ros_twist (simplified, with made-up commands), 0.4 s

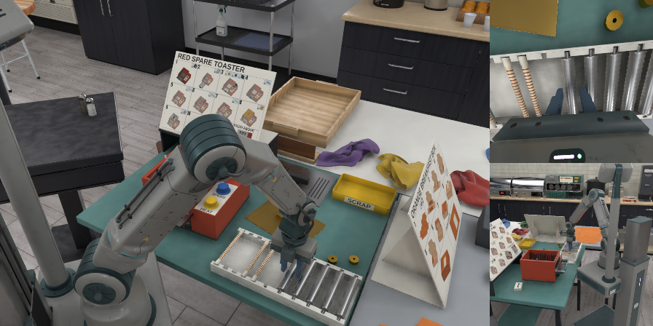R 508 7 42, 0 0 -100, 65 -76 0, 32. Base. Camera 136 -634 913, 28 77 -58, 94 -35 0

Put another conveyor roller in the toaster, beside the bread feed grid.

twist: {linear: {x: 0.000, y: 0.000, z: -0.018}, angular: {x: 0.00, y: 0.00, z: 0.02}}
gripper: {position: 0.032}
cmd_vel: {linear: {x: 0.000, y: 0.000}, angular: {z: 0.000}}
